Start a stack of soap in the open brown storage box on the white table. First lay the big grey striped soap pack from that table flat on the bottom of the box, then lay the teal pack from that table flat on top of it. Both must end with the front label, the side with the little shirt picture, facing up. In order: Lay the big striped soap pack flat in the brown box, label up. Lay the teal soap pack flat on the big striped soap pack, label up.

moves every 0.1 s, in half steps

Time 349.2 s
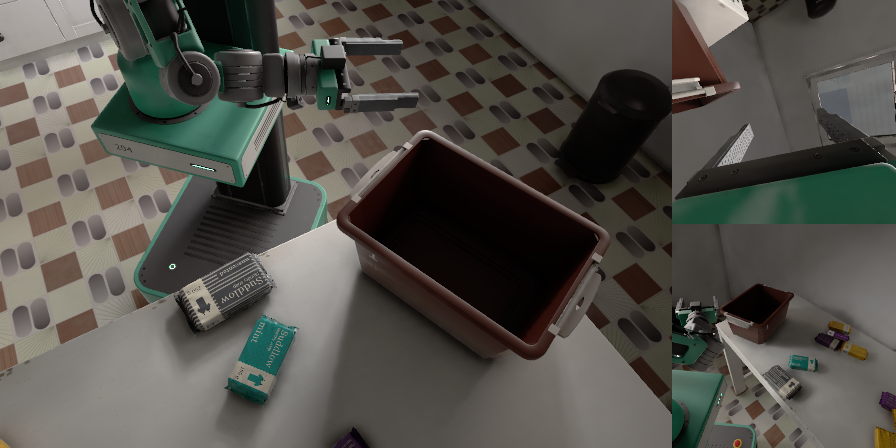C558 R531636407598509515486495599110e420568430

hold
R493500493490500503500
R482502482475498509500
R471504467457496514500
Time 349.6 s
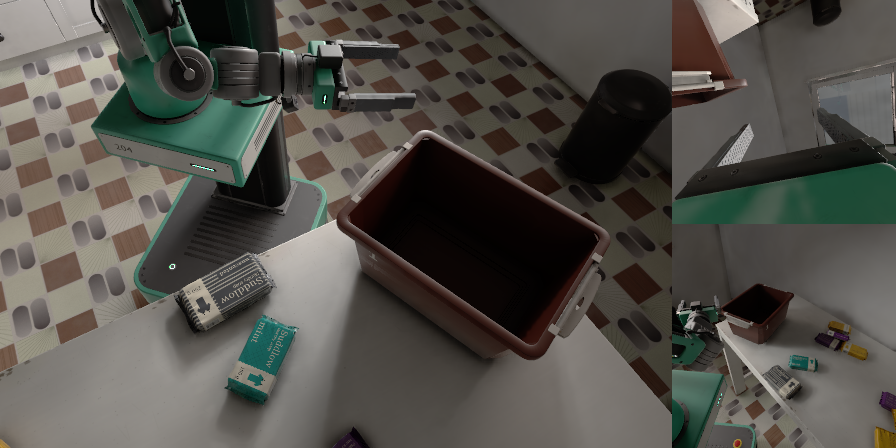C558 R529636405598514514485505599110e419568432

R461508456444496520500
R455508448436496523500
R500500500500500500500
hold
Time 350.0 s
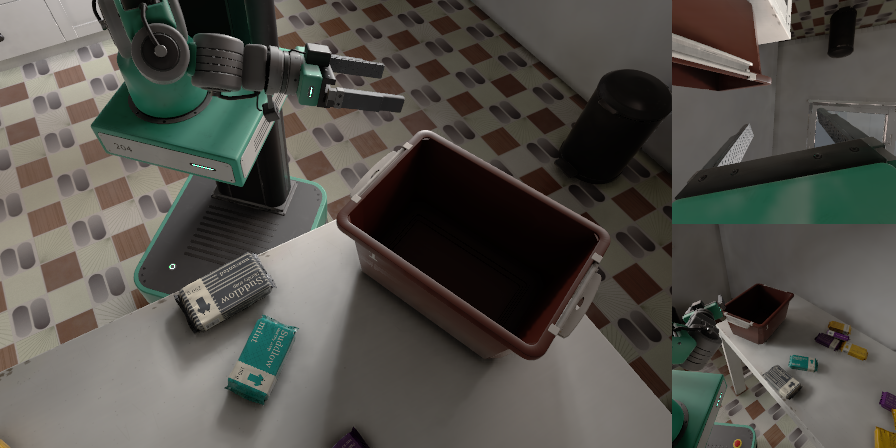C558 R525637401597522512483522596110e416567440

hold
hold
hold
R500500498
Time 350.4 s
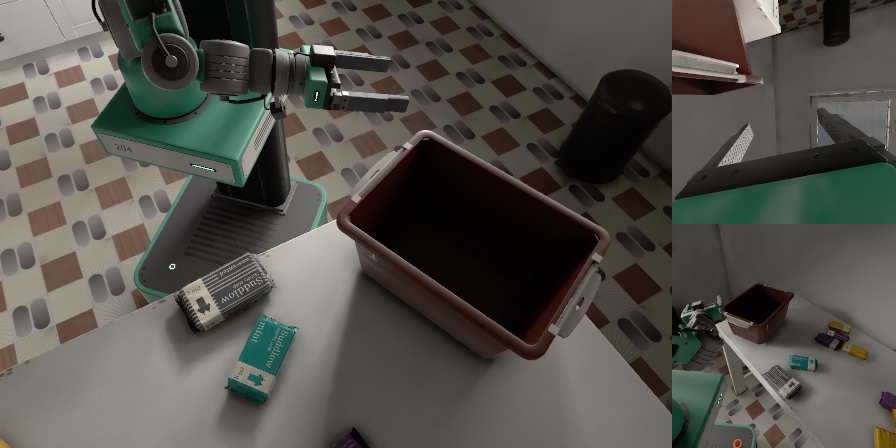C558 R526637402597521513483519597110e417566437

R497502490495504507500
R496504478487508515500
R493504469480512522500e461500556
R488504461474514525500
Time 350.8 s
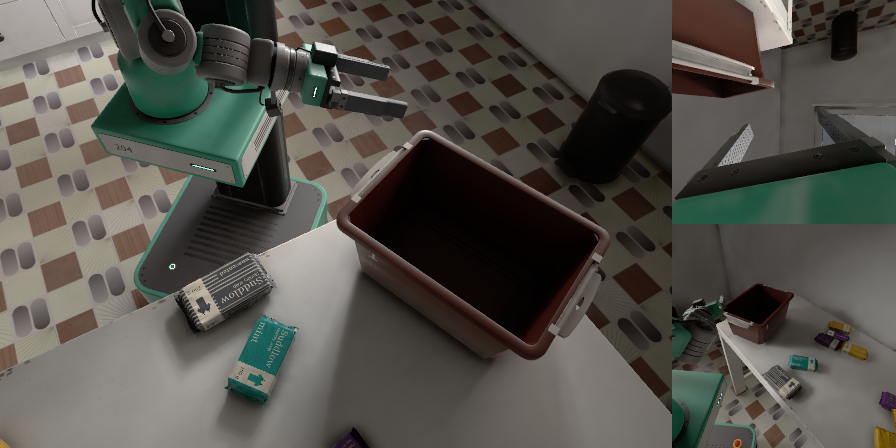C558 R525638397595531505487526596110e413566442

R484504457471516527500
R483506453471518527500
R481506452471518527500
R477506452473518529500
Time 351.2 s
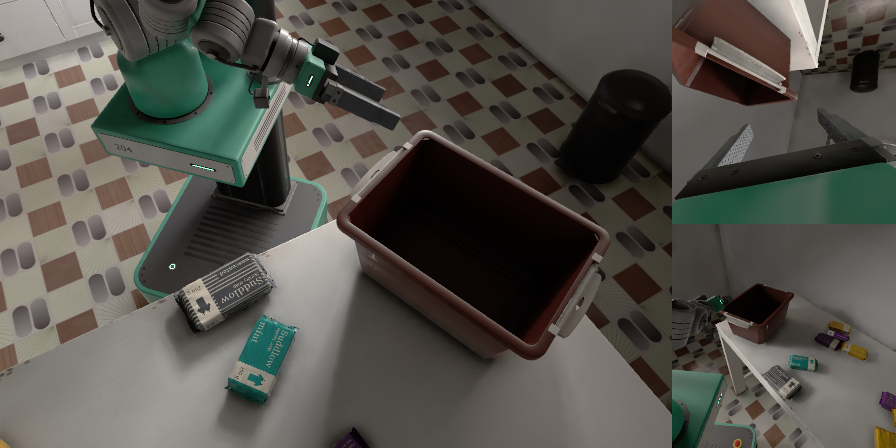C558 R521639388587547487491543590110e403567451

R473506450473518531500
R471506449473516531500
R469508447473516531500
R469508447473516533500
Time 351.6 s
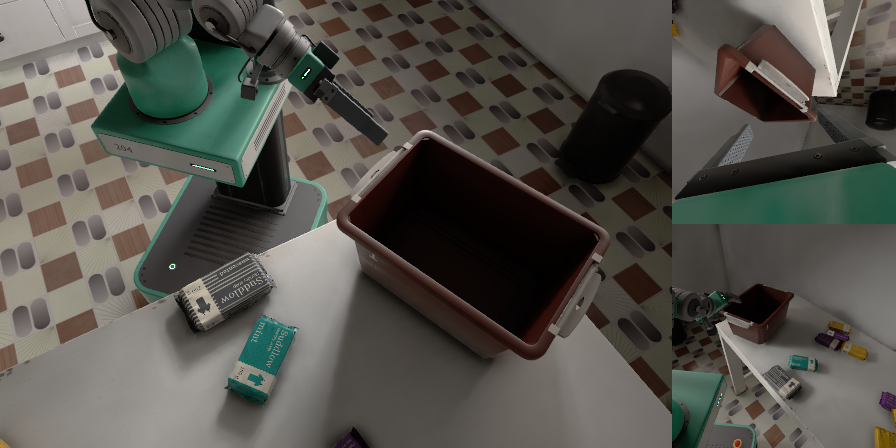C558 R515640378574559469490556582110e394568450

R464510445475514535500
R462512445477514534500
R458514444478514536500
R454518444478514538500
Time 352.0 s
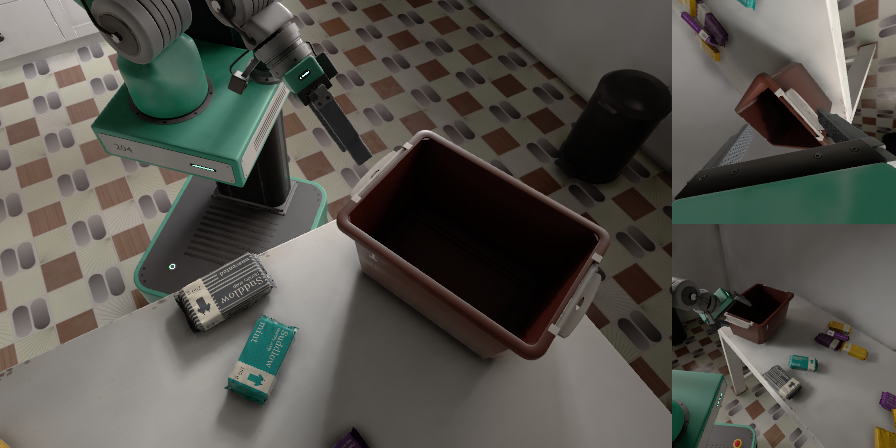C558 R508642367556569453482565574110e392565443

R452518444480512538500
R450520445484512538500
R446522445486512540500
R444524445488510541500
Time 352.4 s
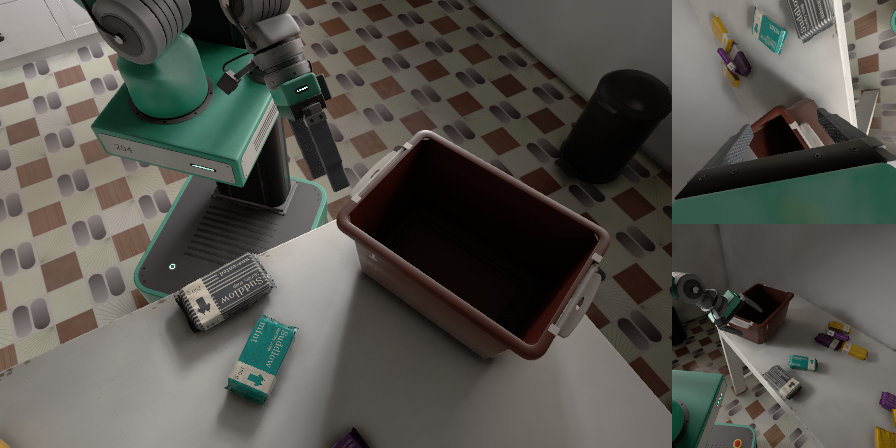C558 R498646357534575443471566569110e399561437

R442528447490510543500
R440530448492510543500
R439532450496510545500
R435534450498510544500
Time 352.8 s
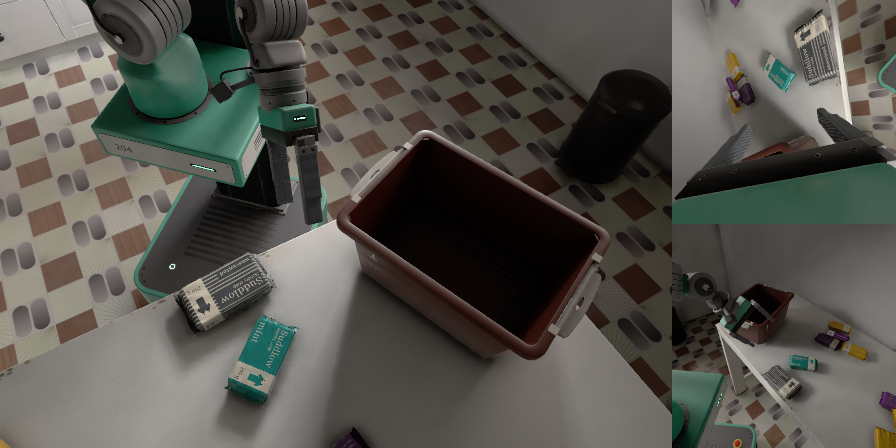C558 R486651347508579439457558569110e410558432

R435538454502508544500
R434542458506508542500
R434546462510508541500
R434546464512508539500
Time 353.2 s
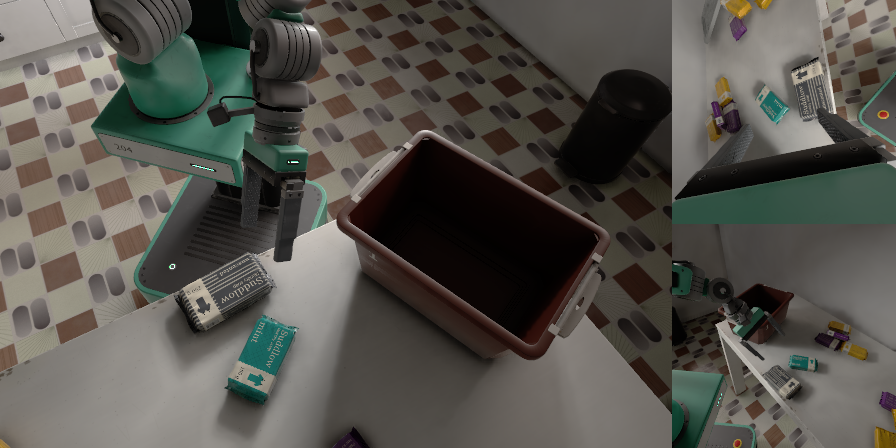C558 R473659339482580443447541574110e425557426

R435548468516508539500
R435552472520508536500
R438556478523508534500
R438556482525508532500
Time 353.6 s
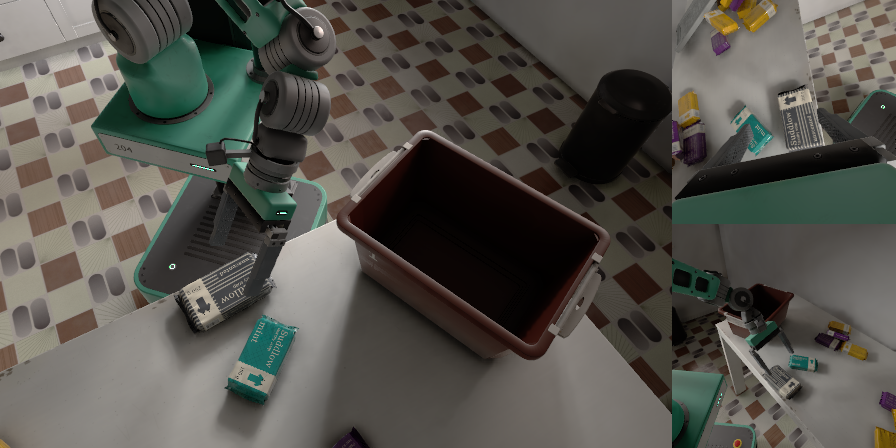C558 R460670334460581457444516581110e439560416

R447550489523506526500
R459540492520504518500
R478524496511502511500
R490510499504502504500
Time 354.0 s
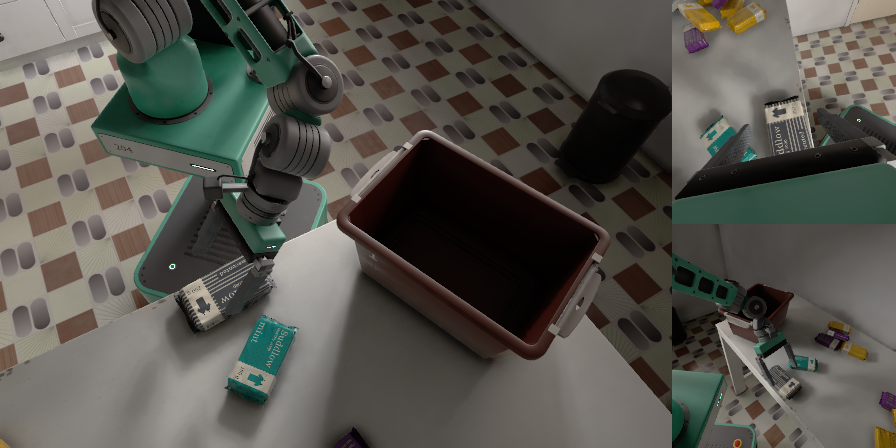C558 R453677332450580467445500584110e447565407

hold
hold
hold
R502520498
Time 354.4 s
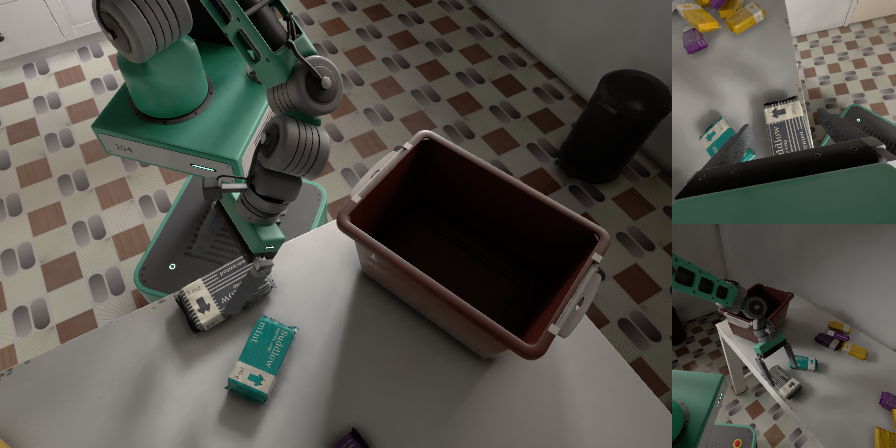C558 R453677332450580467446500584110e447565407

R502538498
R498552496
R496550496500500500484
R491542495
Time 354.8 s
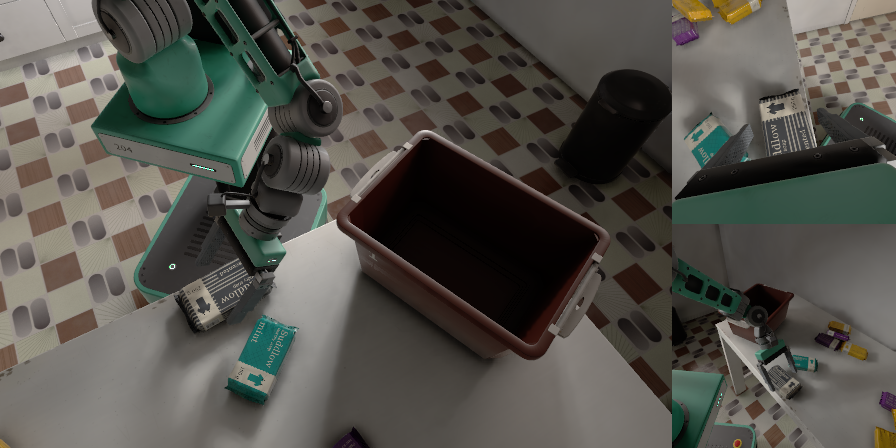C558 R453685332449580468446500584110e450569403

R494534497
R496518498
hold
hold
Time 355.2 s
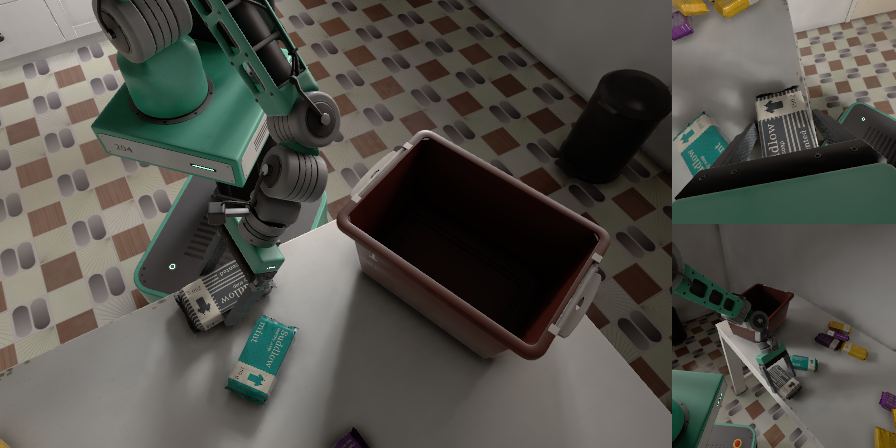C558 R452690331449580468446500584094e451571402

R500500500500500500460
R500500500500500500460
R500500500500500500460
R500500500500500500490
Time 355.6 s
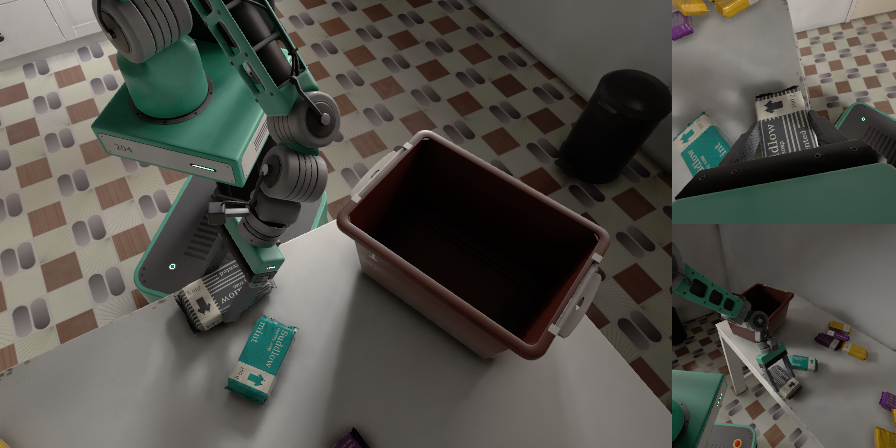C558 R452690331449580468446500584080e451571402

R500500500500500500490
R500500500500500500490
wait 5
R500476500
R502450498500496500500
R517422492500488500500
R533410489500476500500
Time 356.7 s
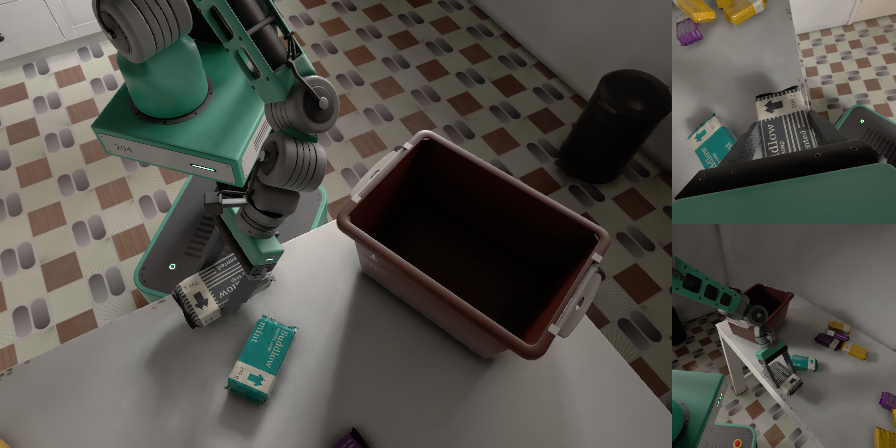C558 R453682331451580466443500582080e448567405

R547410483500468500500
R549418483500464500500
R545434483500466500500
R539448488500474500500
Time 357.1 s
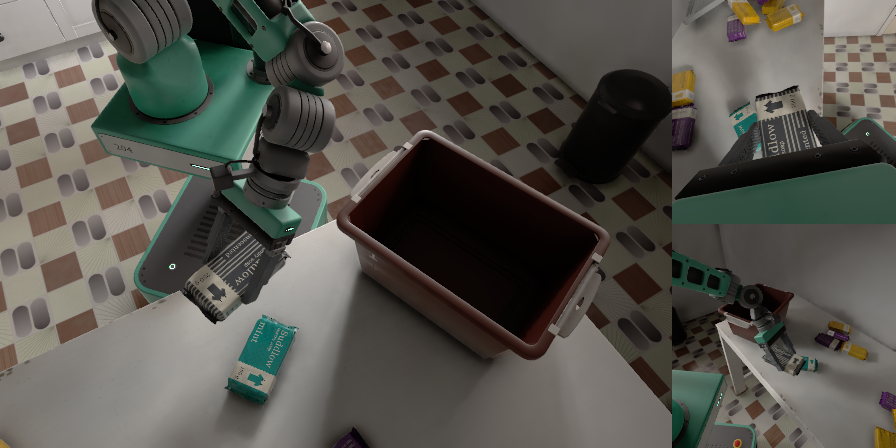C558 R461667328459580457427500569080e442560412

R521470494500486500500
R510488497500494500500
hold
hold
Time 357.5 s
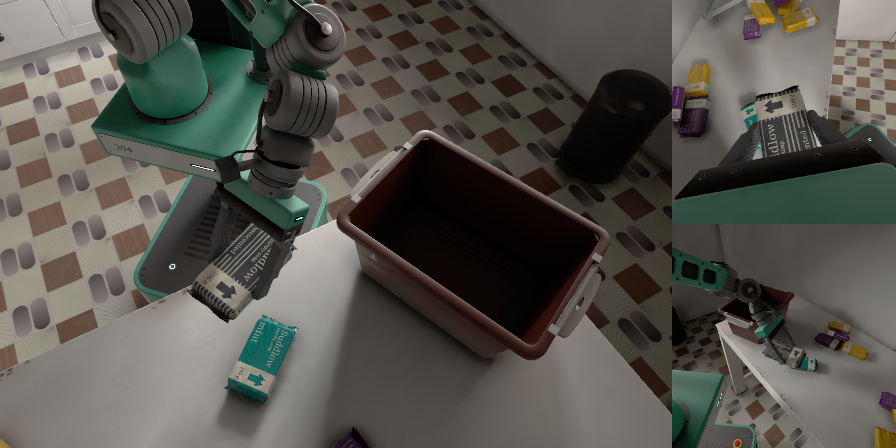C558 R465662327463580453421500562080e441559413

hold
R518476500500488500500
R540452500500472500500
R566430501500458500500
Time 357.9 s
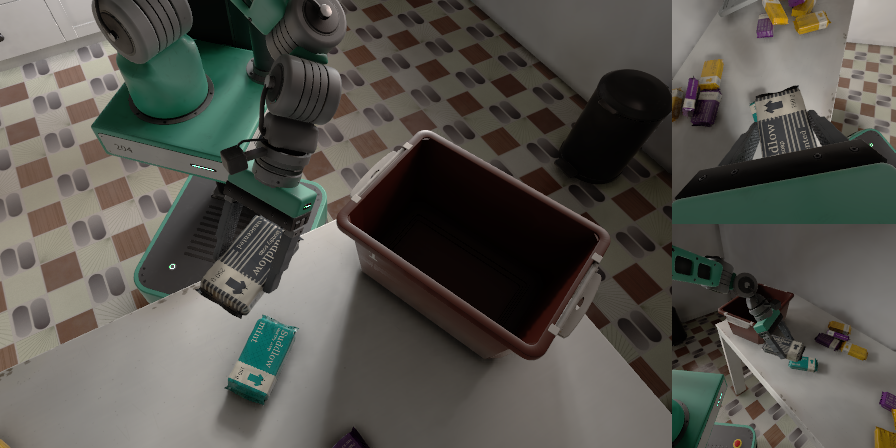C558 R470656327469580449414500552080e439558415

R581426502500450500500
R595428503500446500500
R601438506500444498500
R609452507500444498500
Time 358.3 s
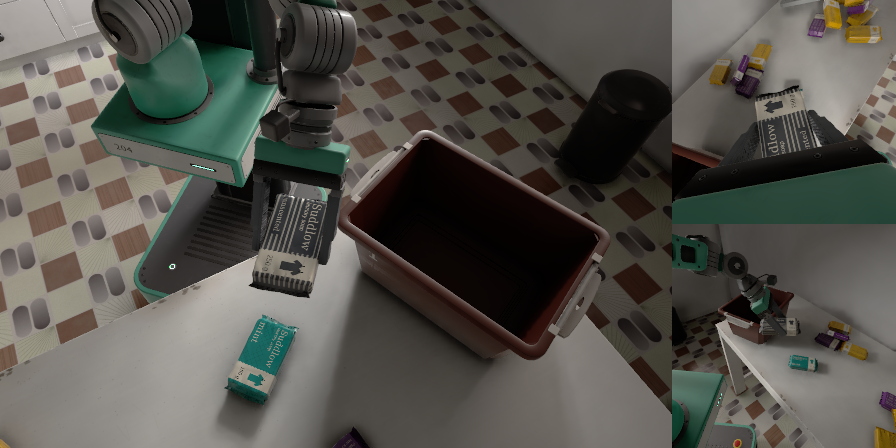C558 R489644327490580441401500517080e434555420

R618460510500442498500
R622470512500442500500
R624478516500442500500
R626486515500444498500
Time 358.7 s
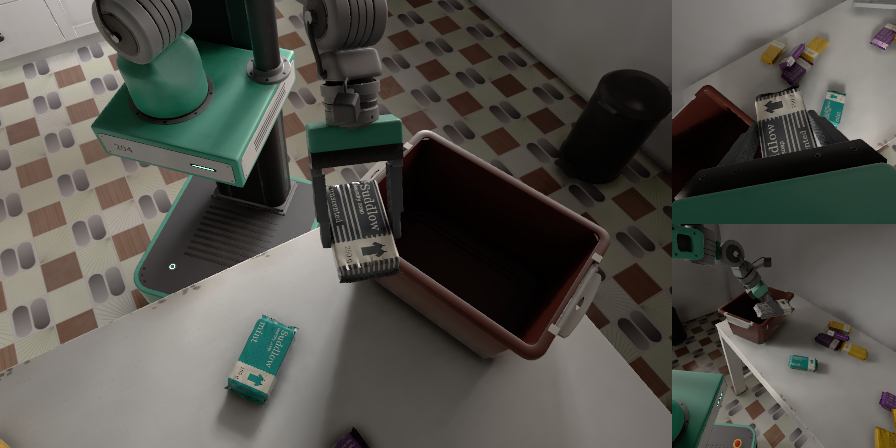C558 R512638330512580442402499478080e434554420

R628492517500444498500
R628506517500444498500
R626520517500446498500
R618540514500450498500
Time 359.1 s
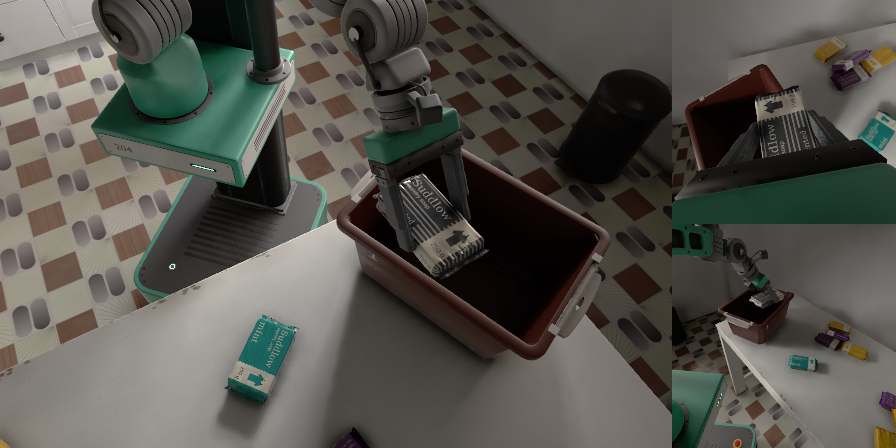C558 R537640333532580450417499445080e441556416

R608558511502456498500
R591578507502462498500
R575592503500470498500
R558606498500478498500
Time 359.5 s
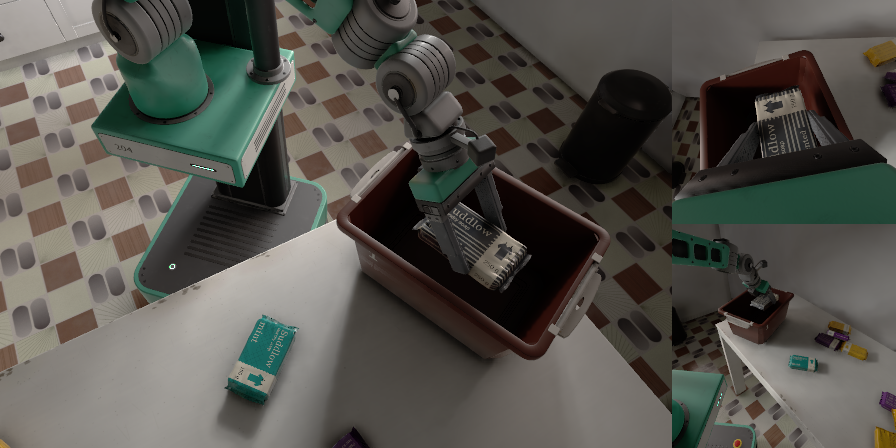C558 R555656334544580459432499426080e452562409

R544612496500486498500
R529616491500492498500
R517614490
R511600491
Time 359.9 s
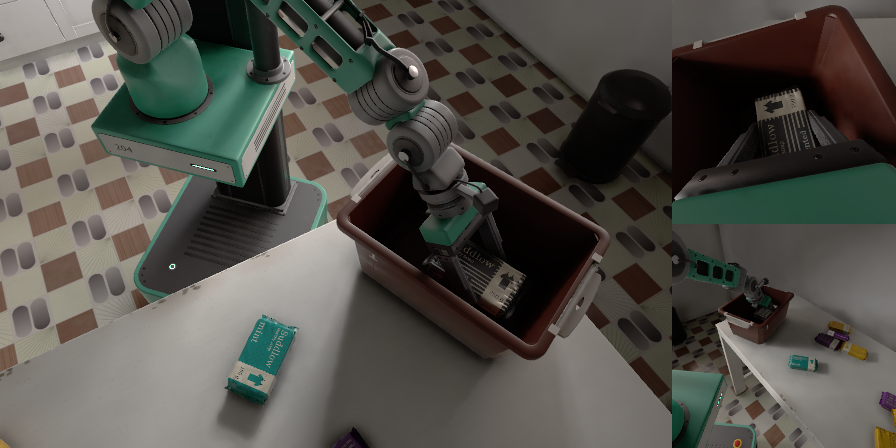C558 R561678332546580462437500423080e462572402

R507580493
R504556496
R500536496
R498518498
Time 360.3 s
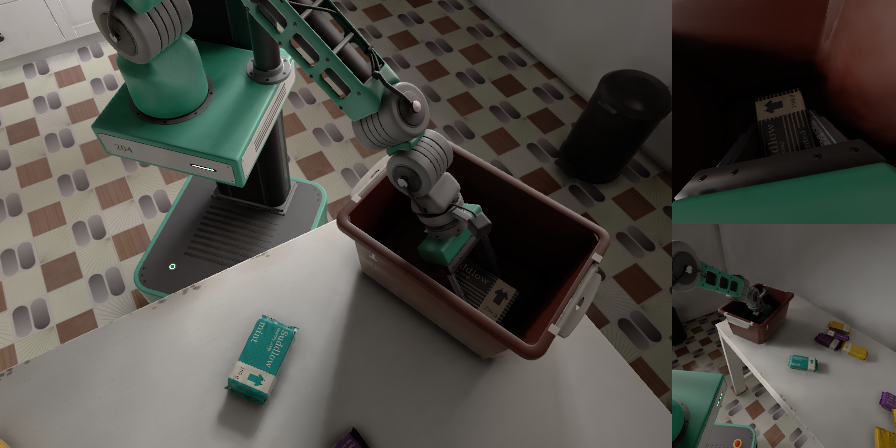C558 R562688331546580462436500423080e467578399

hold
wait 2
R500500500500500500515
hold
hold
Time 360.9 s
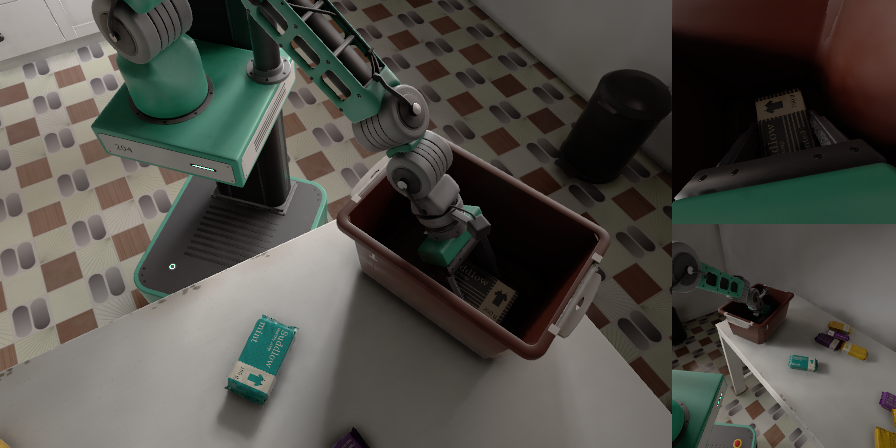C558 R562689331546580461436500423085e468579399

hold
hold
hold
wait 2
R494472503
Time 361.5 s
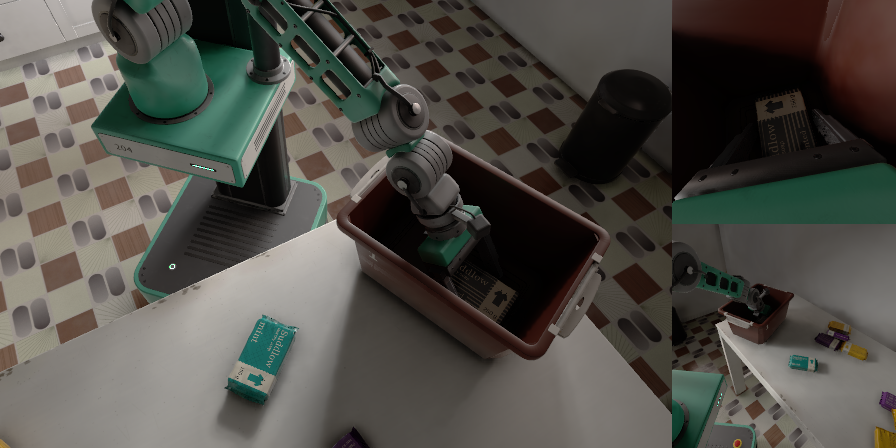C558 R562689331546580461436500423095e467579399

R491440507
R489406509
R485392512
R485382512
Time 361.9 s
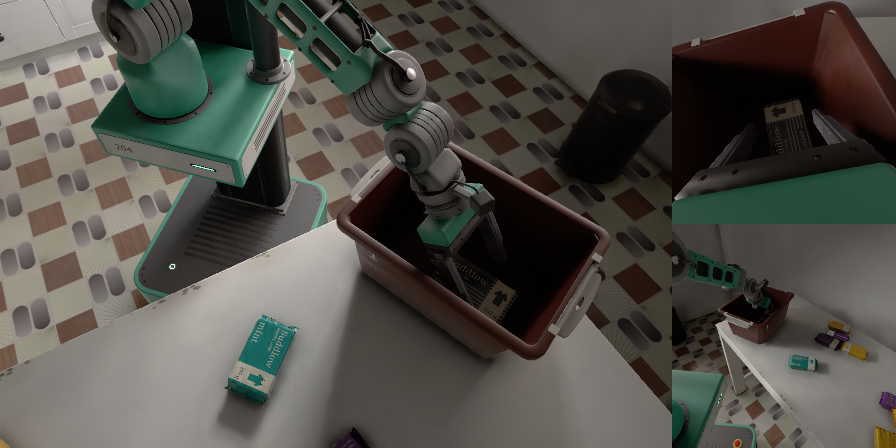C558 R560676333547580461436500423095e461571403

R481380512
R471384507502506502500
R454394501502514502500
R429418489502524502500
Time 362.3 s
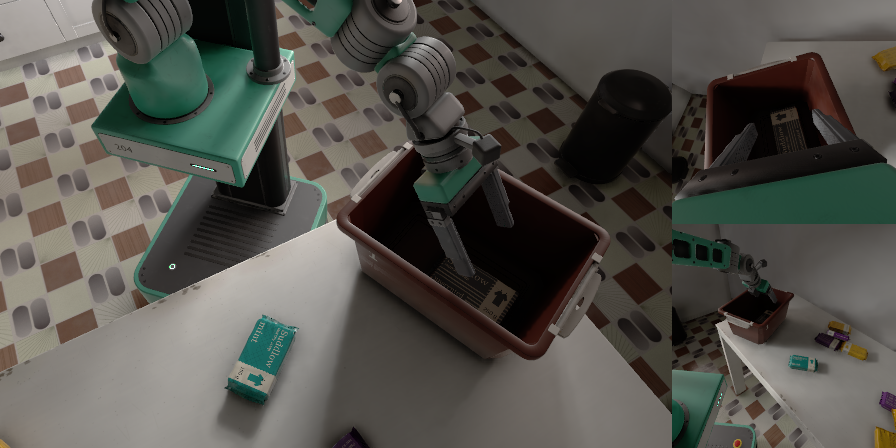C558 R554651334545580460433500425095e451561409

R405448479502534504500
R393478473502540504500
R390494469502544504500
R390504469502544502500
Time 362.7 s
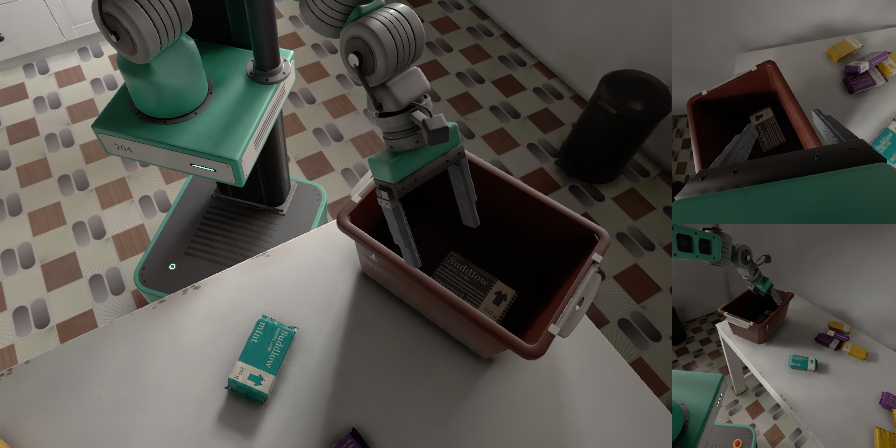C558 R535644330534581451417501444095e442556414

R392506469502544502500
R392506469502544504500
R390506469502544504500
R393512471502544502500
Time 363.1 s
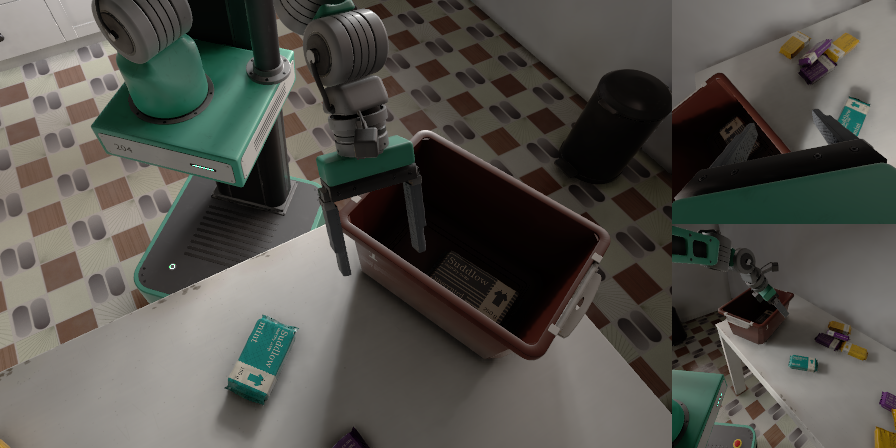C558 R514645324518582445405501470095e437555417

R395520470502544502500
R400532470502544502500
R406548467502544502500
R416570466502542502500
